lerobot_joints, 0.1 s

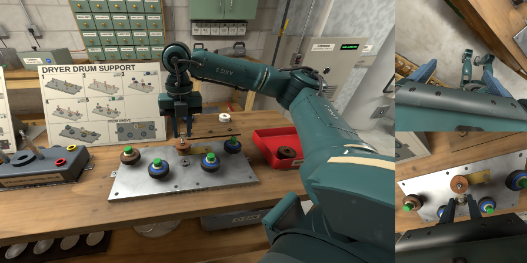R joints 101 54 -83 105 -80 103 -99, 439 -247 113, -1 0 -100, -47 -88 0, 29. L joints -6 132 43 106 141 -104 42, 310 271 302, 0 1 -100, 0 -100 -1, 110. Torso joints 257. Base. Head -37 34. Camera 100 -53 383, 66 -49 -56, -60 -80 0
{"right_j1.pos": 100.6, "right_j2.pos": 53.6, "right_j3.pos": -83.5, "right_j4.pos": 104.5, "right_j5.pos": -79.6, "right_j6.pos": 103.0, "right_j7.pos": -99.5, "right_grip.pos": 26, "left_j1.pos": -5.8, "left_j2.pos": 131.6, "left_j3.pos": 43.1, "left_j4.pos": 106.4, "left_j5.pos": 140.9, "left_j6.pos": -103.8, "left_j7.pos": 41.6, "left_grip.pos": 100, "t1.pos": 256.9, "forward.pos": 0.0, "left.pos": 0.0, "turn_left.pos": 0.0, "pan.pos": -36.6, "tilt.pos": 34.4}

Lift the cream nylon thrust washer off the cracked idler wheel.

{"right_j1.pos": 101.0, "right_j2.pos": 54.9, "right_j3.pos": -82.0, "right_j4.pos": 113.4, "right_j5.pos": -76.7, "right_j6.pos": 103.1, "right_j7.pos": -91.5, "right_grip.pos": 1, "left_j1.pos": -5.8, "left_j2.pos": 131.6, "left_j3.pos": 43.1, "left_j4.pos": 106.4, "left_j5.pos": 140.8, "left_j6.pos": -103.8, "left_j7.pos": 41.6, "left_grip.pos": 100, "t1.pos": 256.9, "forward.pos": -0.1, "left.pos": 0.0, "turn_left.pos": 0.0, "pan.pos": -36.5, "tilt.pos": 34.4}
